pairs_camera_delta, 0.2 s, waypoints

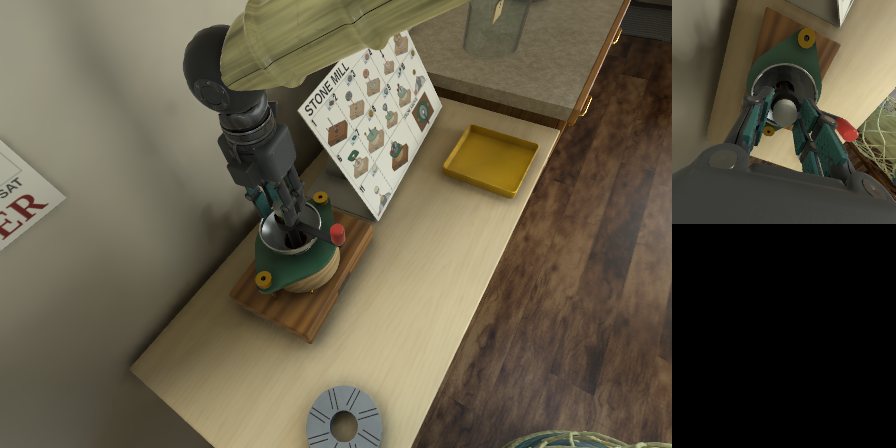R -88 -33 578, 12 56 82, 91 27 -32, 37. Camera 675, -12 -57 -82

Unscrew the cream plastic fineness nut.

position x=+0 y=-1 z=+1 rotation rx=+3.6 ry=+14.8 rz=+21.6
